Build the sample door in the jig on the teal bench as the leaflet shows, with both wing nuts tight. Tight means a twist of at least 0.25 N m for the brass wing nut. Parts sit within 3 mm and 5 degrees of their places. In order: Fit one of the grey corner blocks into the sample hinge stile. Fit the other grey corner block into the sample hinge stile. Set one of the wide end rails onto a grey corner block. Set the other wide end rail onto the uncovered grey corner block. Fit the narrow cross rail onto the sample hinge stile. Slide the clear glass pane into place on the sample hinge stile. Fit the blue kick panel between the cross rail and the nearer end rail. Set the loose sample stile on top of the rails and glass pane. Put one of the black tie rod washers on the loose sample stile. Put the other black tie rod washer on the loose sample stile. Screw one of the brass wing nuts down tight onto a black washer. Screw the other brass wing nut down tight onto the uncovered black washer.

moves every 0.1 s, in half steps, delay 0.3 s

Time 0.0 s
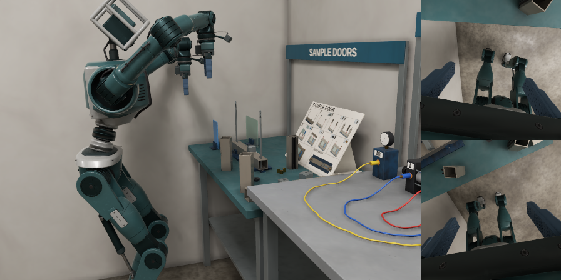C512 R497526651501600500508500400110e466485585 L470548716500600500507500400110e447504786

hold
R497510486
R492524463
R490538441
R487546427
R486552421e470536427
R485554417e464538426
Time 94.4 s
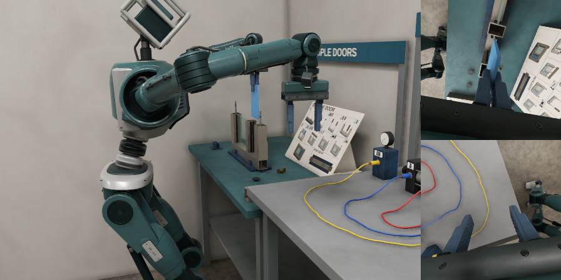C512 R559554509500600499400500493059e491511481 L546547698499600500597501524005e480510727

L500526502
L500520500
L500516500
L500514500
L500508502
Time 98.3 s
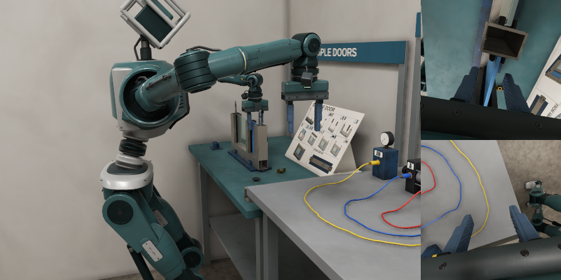C512 R559554509500600499400500493059e491511481 L546590698500600500597500524041e480524730

L463424489500476500500
L443436479500466500500
L433454463500462500500
L443472440500462500500
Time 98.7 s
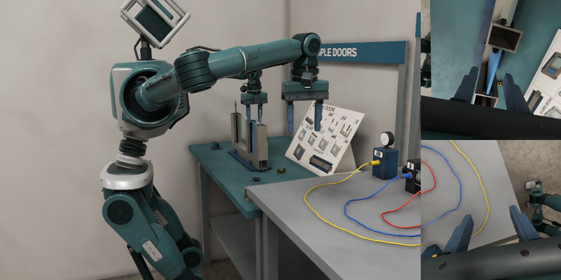C512 R559554509500600499400500493059e491511481 L545582698500600500597500526041e478522730

L466484417500460502500e518480490
L494494405500460502500e550470475
L512502401498462502500e568470463
L522512401498462500500
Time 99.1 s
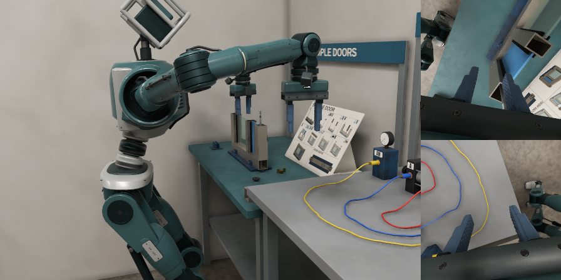C512 R559554509500600499400500493059e491511481 L532571688501600501585499553041e471520733

L529520404500460500500
L532524410500460500500
L534528409498462498500
L537532413498462498500
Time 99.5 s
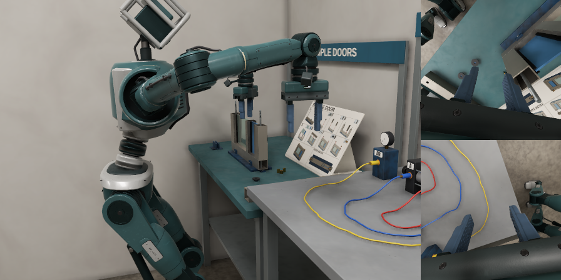C512 R559554509500600499400500493059e491511481 L534572668499600501566500575041e484514726

L539536414500460498500e567500431
L541538414500460500500e564502425
L540538416500462498500e558510425
L540540416500462498500e553516421
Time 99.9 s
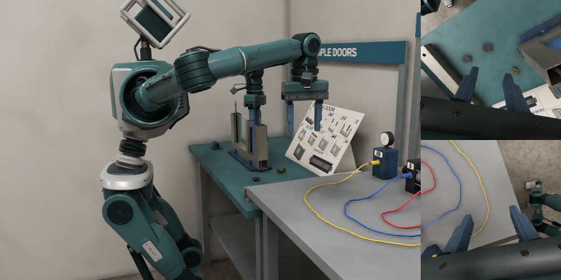C512 R559554509500600499400500493059e491511481 L542578649499600500543500590041e500513713

L540540418500462498500e547518421
L539540414500460500500e543520413
L540538416500460500500
L540538418500462498500
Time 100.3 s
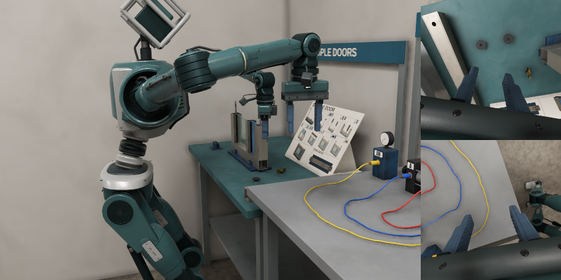C512 R559554509500600499400500493059e491511481 L550586631499600501516499599041e513515697

L539538420500464498500
L531532434500470498500
L524522450500478498500
L516512470500486498500
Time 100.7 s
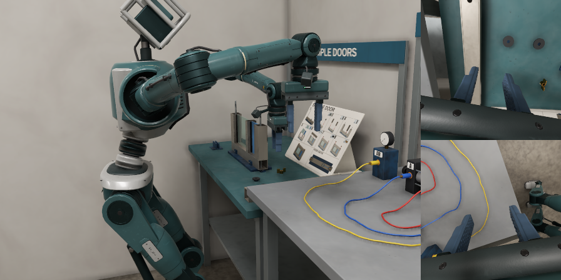C512 R559554509500600499400500493059e491511481 L558594614499600501488499599041e521520678

L508506488
hold
L500500502
hold
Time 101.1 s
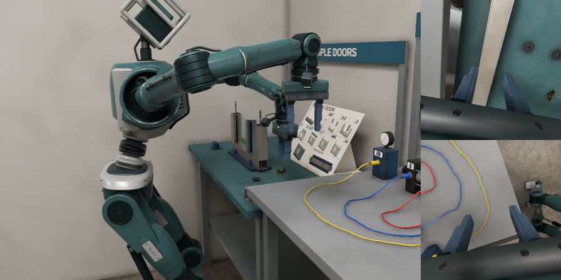C512 R559554509500600499400500493059e491511481 L562599604499600501473499596041e523525665

hold
L513520503500500500534
L528542508
L537558511
L537558511
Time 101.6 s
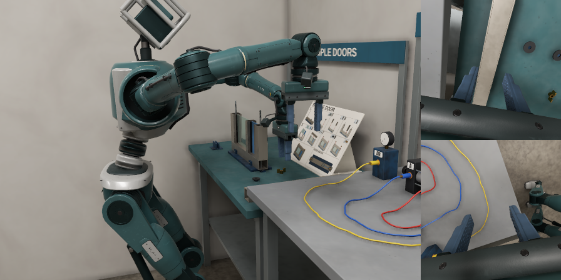C512 R559554509500600499400500493059e491511481 L563599604499600501473499596041e523525665

L535560513
L533558511
L524552507498498498500
L513544501
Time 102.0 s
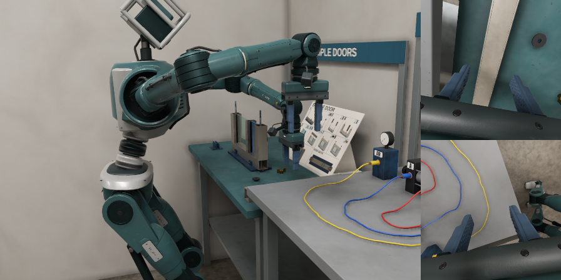C512 R559554509500600499400500493059e491511481 L569609606499600501473499596070e524533661

L506540501
L502540500
L500540500
L500540500
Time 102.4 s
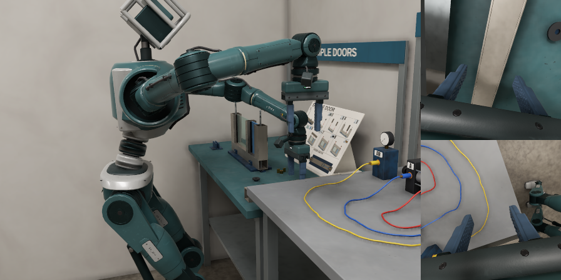C512 R559554509500600499400500493059e491511481 L574620608499600499472500596075e523541656

L500530500
L500520500
L500510500
hold
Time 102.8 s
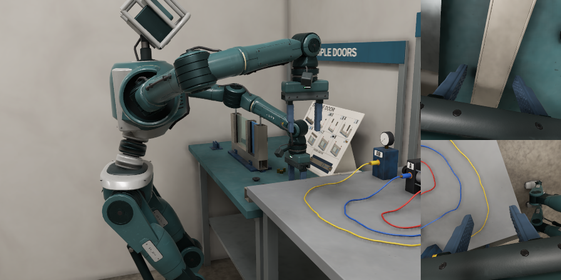C512 R559554509500600499400500493059e491511481 L575628608499600499472500596075e522546653

hold
hold
L500498500500500500460
hold
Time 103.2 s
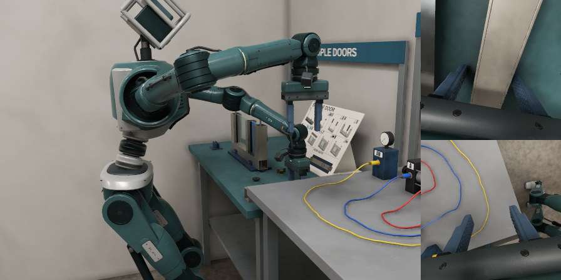C512 R559554509500600499400500493059e491511481 L574631608499600500472500596075e521548652

hold
hold
hold
hold
hold
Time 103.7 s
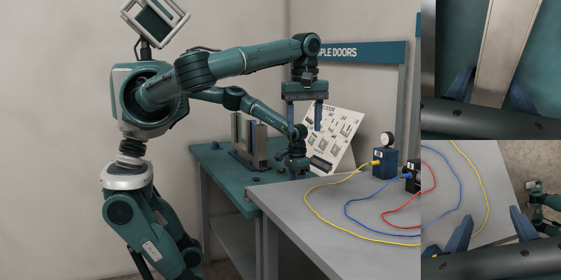C512 R559554509500600499400500493059e491511481 L574631608499600500472500596051e521548652

hold
L500484502500502500500
L498452502500506500500
L491422514500514500500
L470408535500526500500
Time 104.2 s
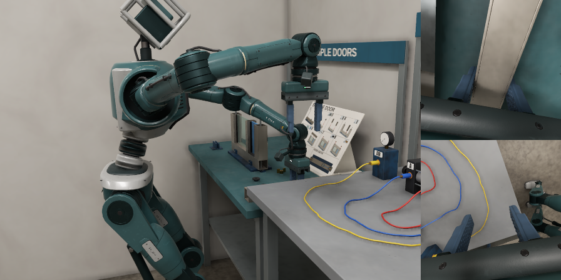C512 R559554509500600499400500493059e491511481 L574631608499600500473500596044e521548652

L457412556500532500500
L448416566500534500500
L446422566500534502500
L444424567500536502500e474436589
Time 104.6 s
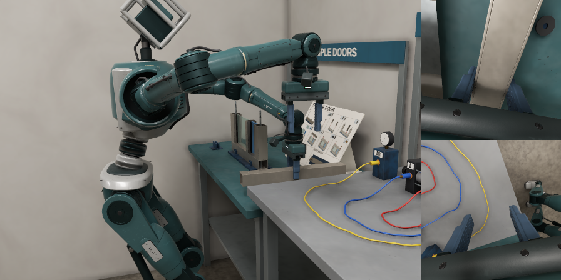C512 R559554509500600500400500493059e491511481 L571616613500600500486500599044e523539662

L444424567500536502500
L445424569500534502500
L447424568500534502500
L447424568500534500500
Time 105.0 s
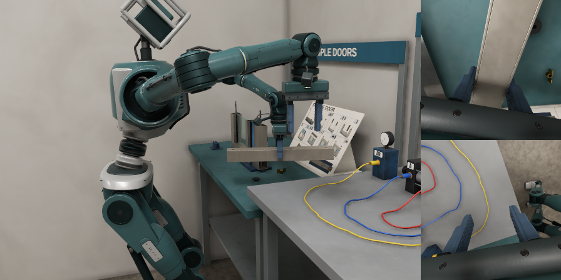C512 R559554509500600500400500493059e491511481 L560601627500600500512500599044e520525683

L446424566500534500500
L447424568500534502500
L447424568500536502500
L447424570500536500500
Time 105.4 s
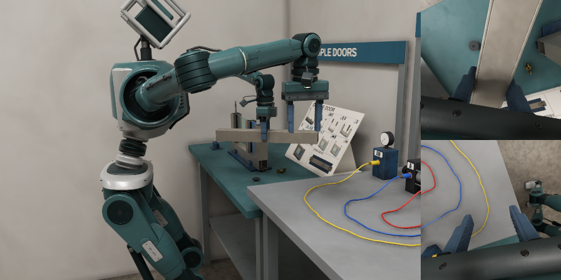C512 R559554509500600500400500493059e491511481 L549586641500600500536500593044e510516701

L450428574500534500500
L454434581500534502500
L461444588500534502500e421500553
L467452599500534500500
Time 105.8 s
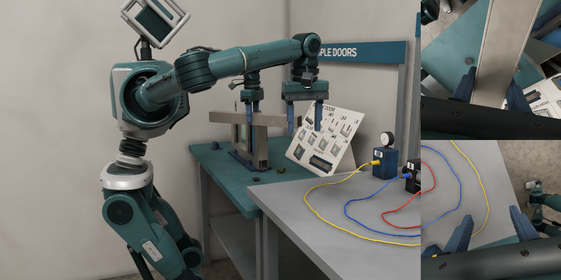C512 R559554509500600500400500493059e491511481 L538570655500600499559500580044e497511715

L477462605500534500500
L484474610502534500500
L493484612502534500500
L499492611500534502500
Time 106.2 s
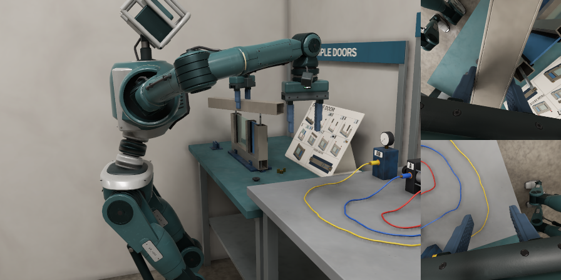C512 R559554509500600500400500493059e491511481 L530560674500600499578500563044e480511727

L502496610500534502500
L503496604500532500500
L502496589502526500500
L501498565502518500500
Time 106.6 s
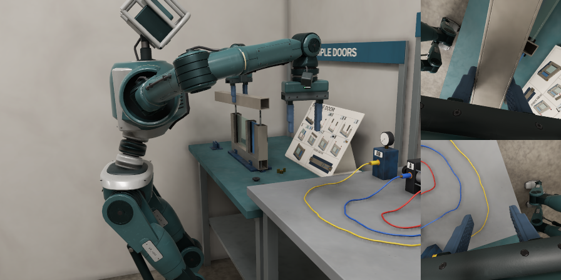C512 R559554509500600499400500493059e491511481 L529558697499600499591501541044e467518734

L502498538500510500500
L501496516500504500500
L501496504
hold
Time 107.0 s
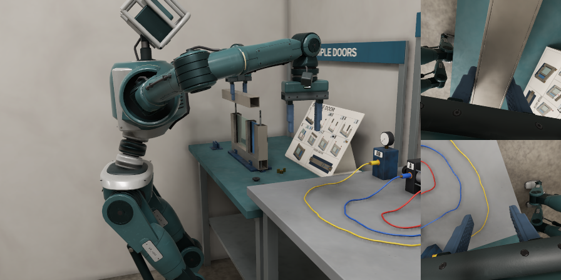C512 R559554509500600499400500493059e491511481 L530558712500600500597500525044e461521736

hold
L515498515e507488496
L531498532
L539498541
L537502539
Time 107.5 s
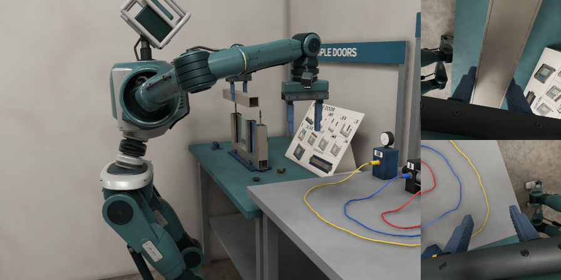C512 R559554509500600499400500493059e491511481 L530558714500600500597500524044e461522736

L529508531
L519514521
L510518508
L502518502
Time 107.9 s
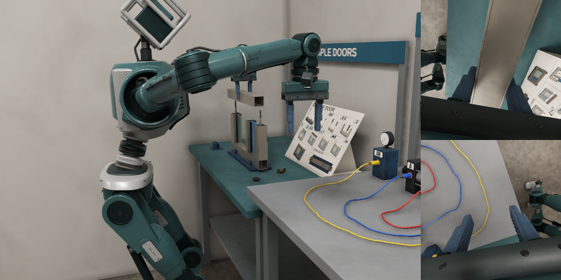C512 R559554509500600499400500493059e491511481 L536558721499600499597501524044e465519735

L500514500
L498510500
L500506498
L500500498
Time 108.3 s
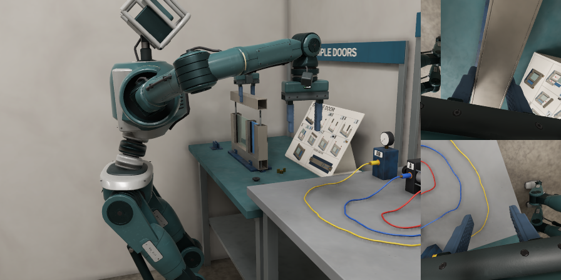C512 R559554509500600499400500493059e491511481 L540562724500600499597501524044e467520734

hold
hold
hold
L500508500
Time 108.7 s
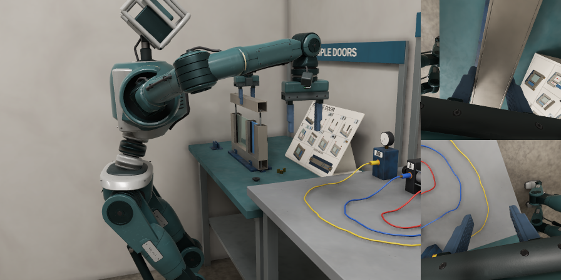C512 R559554509500600499400500493059e491511481 L540565724500600499597501524044e466521734

L500520500
L500530500
L500530500
L500524500
L500516500
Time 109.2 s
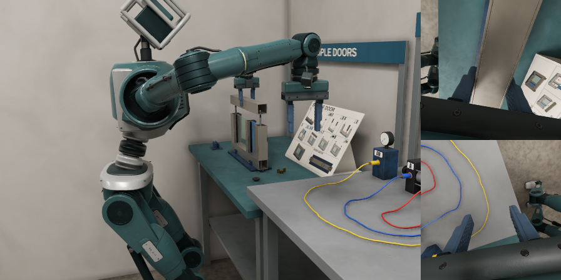C512 R559554509500600499400500493059e491511481 L540568724500600499597501524044e466521735

L500514498500500498500
L500516498
L498518498
L500516500
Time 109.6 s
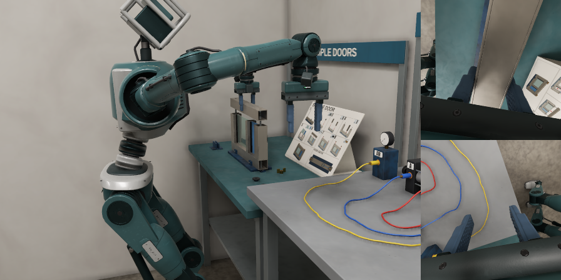C512 R559554509500600499400500493059e491511481 L540572724499600501597500524044e466522735

L500514500
L500514500
L500512500
L498510500
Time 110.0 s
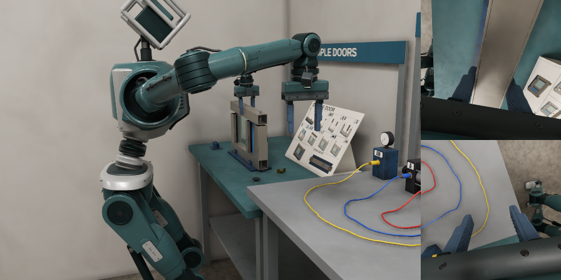C512 R559554509500600499400500493059e491511481 L540577724500600500597500524044e465524735

L498506500
hold
hold
L500496500500500500500
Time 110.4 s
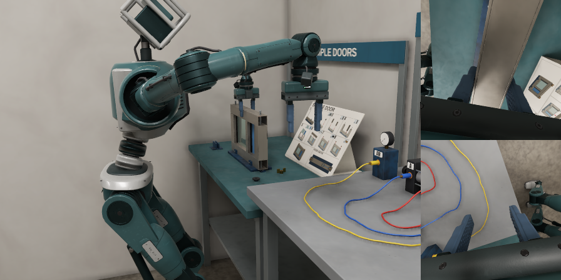C512 R559554509500600499400500493059e491511481 L540579724501600498597500524044e465525735

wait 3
L500500498500500500522
hold
L500500500
hold
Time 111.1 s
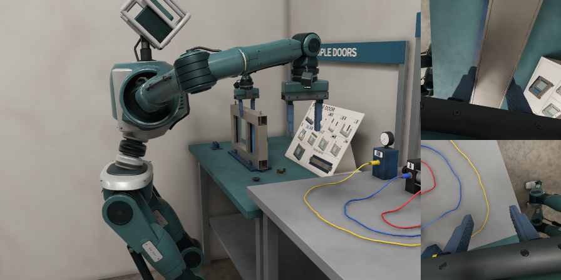C512 R559554509500600499400500493059e491511481 L540579724500600498597500524044e465525735

hold
hold
L500488500502500500500
L500460500
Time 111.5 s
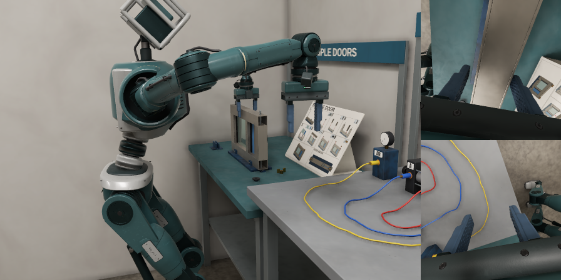C512 R559554509500600499400500493059e491511481 L540579724500600498597500524066e465525735

L498434490
L493424469
L490436441
L484466415
L481490398
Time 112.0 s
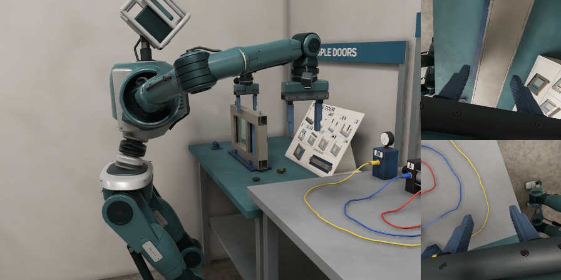C512 R559554509500600499400500493059e491511481 L539572724501600499597499524066e465523735

L477502390e519484492
L479502388
L479500388
L480504386
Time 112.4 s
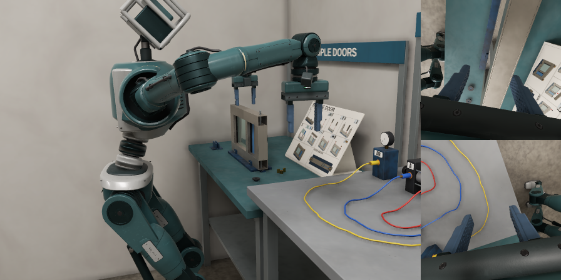C512 R559554509500600499400500493059e491511481 L536563708501600500597499524066e467521734

L485510387
L489520390
L496532393500500502500e568480461
L503548399e574488454
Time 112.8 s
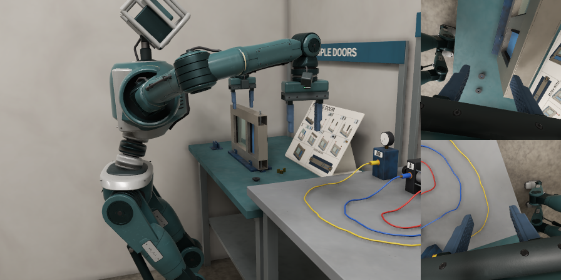C512 R559554509500600499400500493059e491511481 L532564684501600500597499524066e474517731

L511560408e575500450
L520574418e573514448
L526584429e567518447
L532590436e563532448
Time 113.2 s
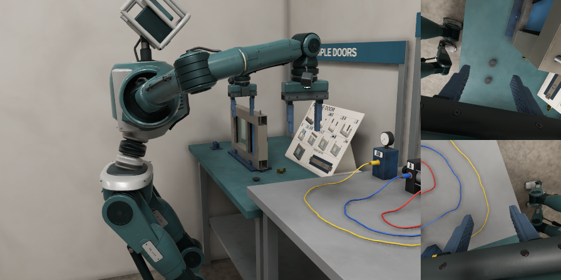C512 R559554509500600499400500493059e491511481 L530570662500600501597500524066e488514723

L535590442e558538447
L535592444
L535594444
L535594444
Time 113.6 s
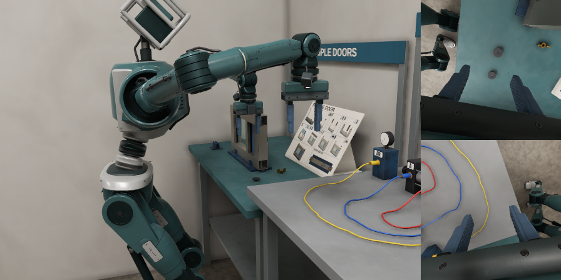C512 R559554509500600499400500493059e491511481 L534585648499600500597500524066e502518712

L534590448
L531578455
L523560465
L515540476
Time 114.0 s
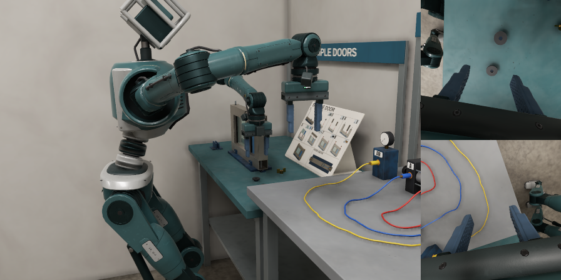C512 R559554509500600499400500493059e491511481 L542606634499600500597501524066e513528699

L508520490
hold
hold
hold
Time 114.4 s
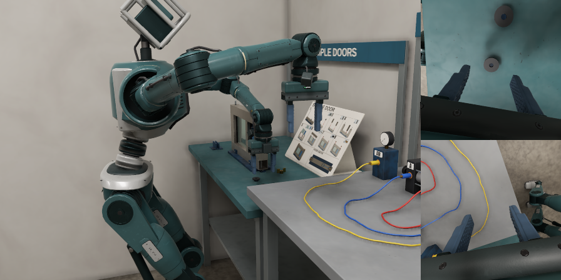C512 R559554509500600499400500493059e491511481 L546619626499600500597501524066e518536689

L500522500502500500490
L500544500
L500550500
L500542500
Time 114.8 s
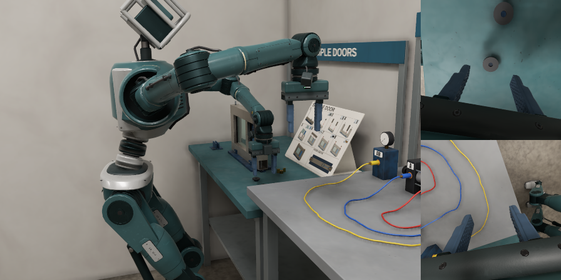C512 R559554509500600499400500493059e491511481 L547620626500600500597500524066e518537689

L500530500
L500522500
L500512500
hold
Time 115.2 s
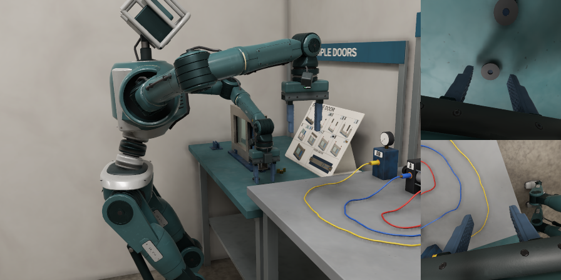C512 R559554509500600499400500493059e491511481 L547628626500600501597500524056e518542686

hold
hold
L500500502500500500466
hold
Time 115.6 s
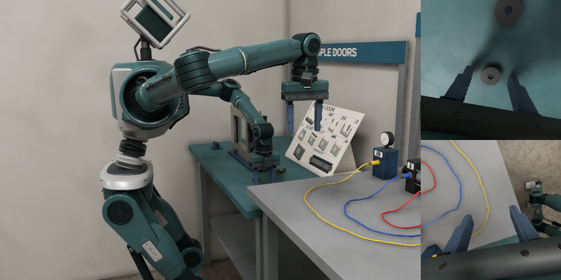C512 R559554509500600499400500493059e491511481 L547632626500600501597500524056e518544686

hold
hold
hold
hold
L500482500e502482502
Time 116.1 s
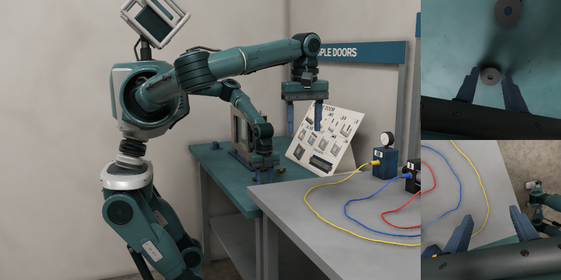C512 R559554509500600499400500493059e491511481 L547632626500600501597500524033e518543686

L500450502
L500420512
L500404529
L499398543
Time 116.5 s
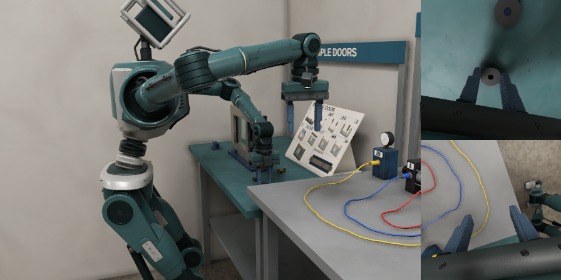C512 R559554509500600499400500493059e491511481 L547629626500600501597500524031e518542686

L498398549
L499400553
L499400553
L499400553
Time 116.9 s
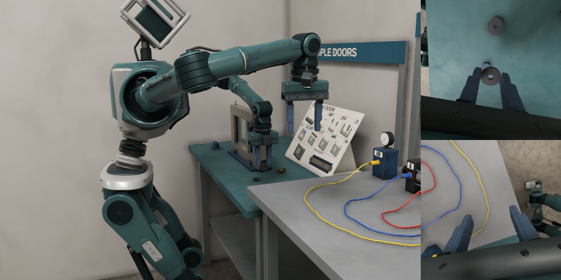C512 R559554509500600500400500493059e491511481 L547609633500600501597500524031e516531694

L499400553e463452538
L499400555e459450537
L499400555
L500404559
